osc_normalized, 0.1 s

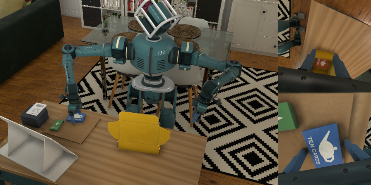R 388 -427 23, 1 0 -100, -100 -2 -1, 101. L 491 285 211, 0 -27 -96, 100 -2 0, 45. Base. Camera 1765 191 1252, -81 -13 -58, -17 99 1

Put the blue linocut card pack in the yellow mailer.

[0.000, -0.001, -0.006, 0.000, 0.000, 0.000, -0.12, 0.000, 0.000, 0.000, 0.000, 0.000, 0.000, 0.17, 0.000, 0.000, 0.000]
